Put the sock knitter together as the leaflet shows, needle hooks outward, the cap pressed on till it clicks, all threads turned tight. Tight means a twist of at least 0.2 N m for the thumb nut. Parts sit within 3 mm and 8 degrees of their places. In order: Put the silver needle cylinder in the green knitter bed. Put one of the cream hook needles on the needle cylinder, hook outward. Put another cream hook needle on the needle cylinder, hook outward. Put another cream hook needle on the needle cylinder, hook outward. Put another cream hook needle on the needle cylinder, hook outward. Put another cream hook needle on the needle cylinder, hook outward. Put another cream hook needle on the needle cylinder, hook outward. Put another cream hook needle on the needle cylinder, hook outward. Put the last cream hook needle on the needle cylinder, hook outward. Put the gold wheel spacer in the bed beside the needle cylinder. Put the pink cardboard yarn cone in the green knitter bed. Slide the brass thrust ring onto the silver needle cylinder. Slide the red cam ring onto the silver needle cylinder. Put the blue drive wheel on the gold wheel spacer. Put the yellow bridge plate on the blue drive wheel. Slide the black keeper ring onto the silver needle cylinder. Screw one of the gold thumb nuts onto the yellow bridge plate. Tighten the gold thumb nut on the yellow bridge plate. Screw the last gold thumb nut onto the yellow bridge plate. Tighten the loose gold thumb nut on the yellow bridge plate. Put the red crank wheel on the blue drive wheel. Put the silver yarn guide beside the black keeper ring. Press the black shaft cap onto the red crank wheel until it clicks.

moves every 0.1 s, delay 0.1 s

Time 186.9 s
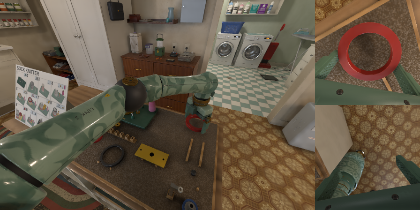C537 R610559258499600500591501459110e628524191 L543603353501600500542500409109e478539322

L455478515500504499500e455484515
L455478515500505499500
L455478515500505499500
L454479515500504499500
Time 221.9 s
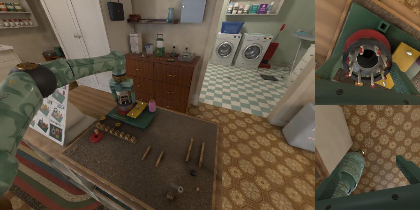C537 R610559258499600500591501459110e628524191 L454594387501600501599499483091e416533325

L499500499504500500500
L500501499507500499500
L500502498505500499500
L500502499
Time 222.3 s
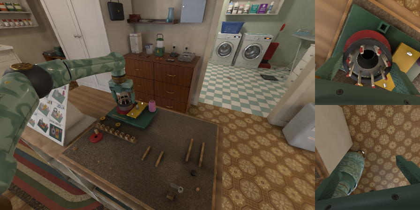C537 R610559258499600500591501459110e628524191 L454595387501600506599500483091e413533324

L500502500
L500501501499500500500
L500500500497500500500
L500501500496500500500
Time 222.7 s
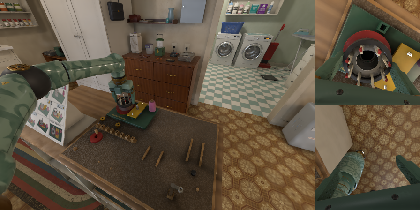C537 R610559258499600500591501459110e628524191 L454596387502600507599499483091e412533324

L500501500496500501500
L500502499497500501500
L499503499
L499504499
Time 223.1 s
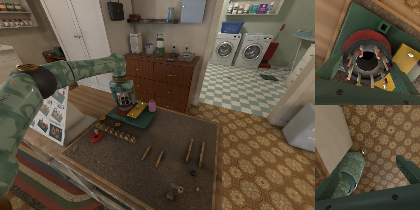C537 R610559258499600500591501459110e628524191 L454596387501600501599499483091e416534325

hold
hold
L500500500500500500512
hold
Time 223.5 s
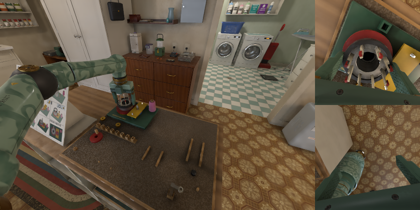C537 R610559258499600500591501459110e628524191 L454597387501600501599499483091e415534326

L500498499
L500489499
L500479500
L500471500
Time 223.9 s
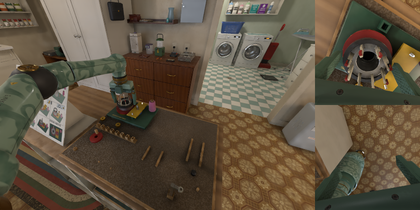C537 R610559258499600500591501459110e628524191 L454596387501600501599499483103e415533325

L500468498
L499476491
L497488482
L494495470499500500500
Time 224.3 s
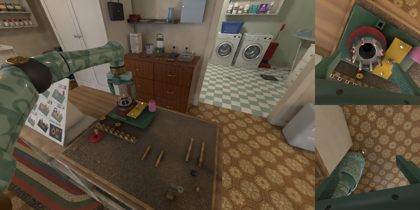C537 R610559258499600500591501459110e628524191 L454584386501600501599499483103e414528324

L492499459499500500460
L492501454499500500460
L492502454499500500460
L494503463499500500468
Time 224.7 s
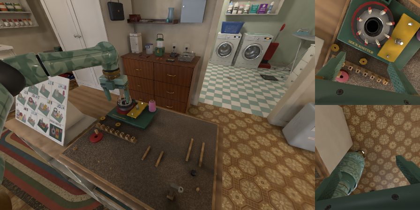C537 R610559258499600500591501459110e628524191 L451583367501600501599500483061e397528315

L496505474
L497512486
L499519494
L499526497e500505501
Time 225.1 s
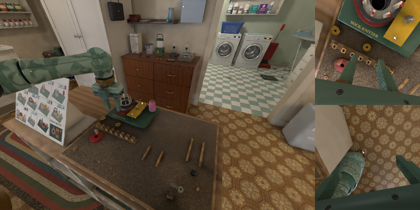C537 R610559258499600500591501459110e628524191 L449586358501600501599500483038e392530312

L500529499
L500530500
L499530500
L499525499
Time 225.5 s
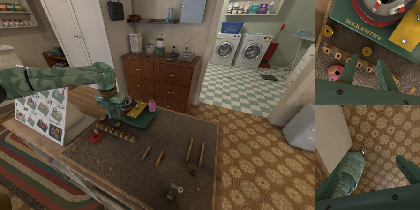C537 R610559258499600500591501459110e628524191 L449598357501600500599499483038e392533312

L500519499
L500510499
hold
hold
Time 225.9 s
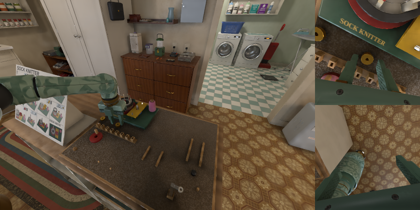C537 R610559258499600500591501459110e628524191 L449607357501600500599499483038e393536313

hold
L500503500
L499507500
L499509500
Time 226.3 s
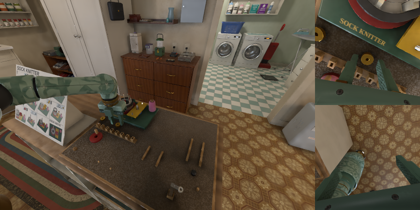C537 R610559258499600500591501459110e628524191 L449607357501600500599499483038e393536313

L500508500
L500505499
hold
hold
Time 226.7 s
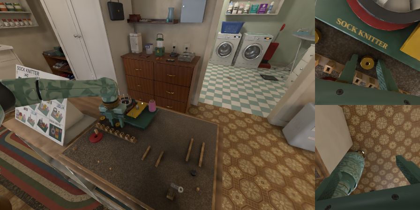C537 R610559258499600500591501459110e628524191 L449611357501600500599499483038e393537313

L500499500500500500462
hold
hold
hold
